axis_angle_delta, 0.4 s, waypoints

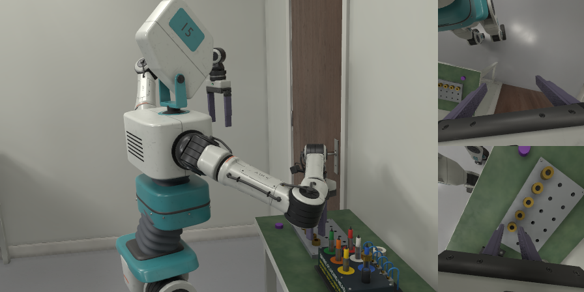R 404 -283 52, 0 -1 -100, 100 3 0, 37. L 360 255 343, 0 0 -100, 0 100 0, 128. Base. Camera -417 -1294 652, 43 87 -23, 89 -45 -5

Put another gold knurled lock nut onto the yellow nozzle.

right position: 0.3 0.0 -2.2; rotation: 0.10 -0.18 0.98 0.4
left position: 0.0 0.0 0.0
base: 0.0 0.0 0.0
